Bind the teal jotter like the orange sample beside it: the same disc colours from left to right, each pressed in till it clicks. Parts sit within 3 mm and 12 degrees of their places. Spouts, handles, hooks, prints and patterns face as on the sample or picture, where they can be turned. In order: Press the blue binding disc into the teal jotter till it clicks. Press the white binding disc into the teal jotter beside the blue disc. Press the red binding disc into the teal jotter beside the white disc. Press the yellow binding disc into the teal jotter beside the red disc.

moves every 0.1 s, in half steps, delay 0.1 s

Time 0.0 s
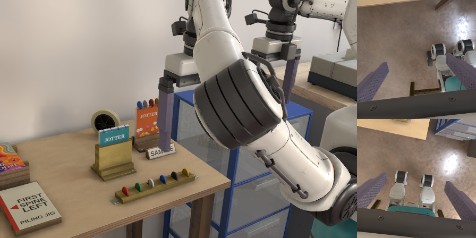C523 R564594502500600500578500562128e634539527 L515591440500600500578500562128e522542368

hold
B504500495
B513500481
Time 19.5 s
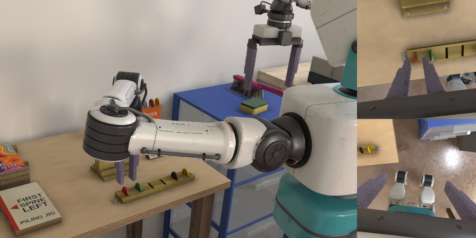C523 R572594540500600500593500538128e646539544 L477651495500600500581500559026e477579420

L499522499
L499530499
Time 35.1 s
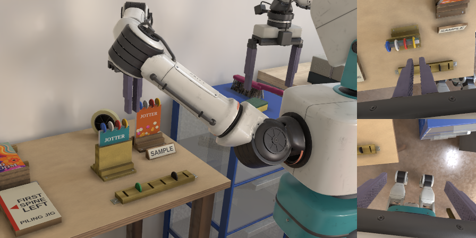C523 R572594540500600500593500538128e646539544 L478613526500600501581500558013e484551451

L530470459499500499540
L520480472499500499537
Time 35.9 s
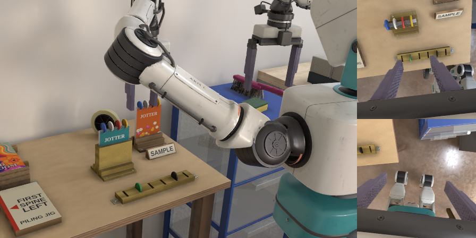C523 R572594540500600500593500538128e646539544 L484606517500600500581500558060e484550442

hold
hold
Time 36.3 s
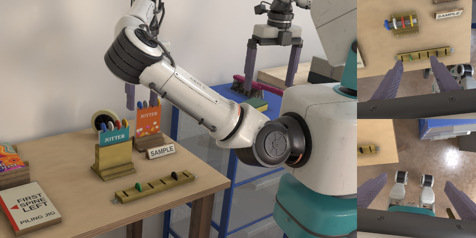C523 R572594540500600500593500538128e646539544 L484606517500600500581500558060e484550442

hold
hold
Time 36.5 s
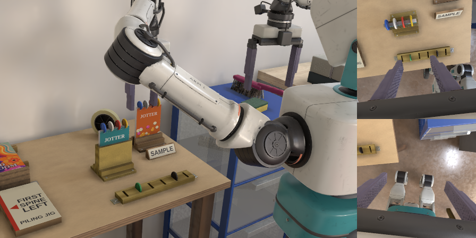C523 R572594540500600500593500538128e646539544 L484606517500600500581500558060e484550442

done
